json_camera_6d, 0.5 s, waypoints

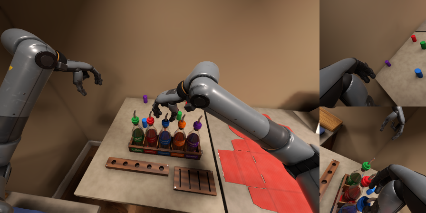R 20 39 496, -2 74 67, -88 -33 34, 39, tips 17 19 124, 26 74 124, 6 74 124, -13 40 66. L -290 -83 522, 2 71 70, -37 66 -65, 64, tips 16 -6 123, 27 -87 125, 6 -87 125, -13 -40 66. Base. Head 8 41. Camera 600, 0 -75 -66
{"right": {"position": [0.020, 0.039, 0.496], "rotation": [-0.478, 0.583, -0.656, -0.878, -0.334, 0.343], "gripper": 0.039, "thumb": [0.017, 0.019, 0.124], "index": [0.026, 0.074, 0.124], "middle": [0.006, 0.074, 0.124], "ring": [-0.013, 0.040, 0.066]}, "left": {"position": [-0.290, -0.083, 0.522], "rotation": [0.929, 0.247, -0.276, -0.370, 0.660, -0.654], "gripper": 0.064, "thumb": [0.016, -0.006, 0.123], "index": [0.027, -0.087, 0.125], "middle": [0.006, -0.087, 0.125], "ring": [-0.013, -0.040, 0.066]}, "base": [0.000, 0.000, 0.000], "head": [0.131, 0.719]}

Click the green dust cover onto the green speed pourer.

{"right": {"position": [0.033, 0.004, 0.500], "rotation": [-0.479, 0.583, -0.657, -0.878, -0.333, 0.344], "gripper": 0.043, "thumb": [0.017, 0.017, 0.124], "index": [0.026, 0.076, 0.124], "middle": [0.006, 0.077, 0.124], "ring": [-0.013, 0.040, 0.066]}, "left": {"position": [-0.290, -0.083, 0.523], "rotation": [0.929, 0.247, -0.276, -0.370, 0.660, -0.654], "gripper": 0.064, "thumb": [0.016, -0.007, 0.123], "index": [0.027, -0.087, 0.125], "middle": [0.006, -0.087, 0.125], "ring": [-0.013, -0.041, 0.066]}, "base": [0.000, 0.000, 0.000], "head": [0.133, 0.720]}
